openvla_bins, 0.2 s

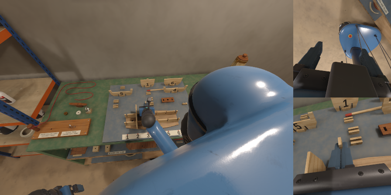R -5 56 807, -7 -30 95, 100 -7 5, 5. L -369 485 546, 0 60 80, 79 -49 37, 94. Base. Head -38 53. Camera 1658, 0 -60 -80

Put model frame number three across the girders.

128 130 131 128 128 128 0 128 128 128 128 128 128 255 128 128 128 128 128
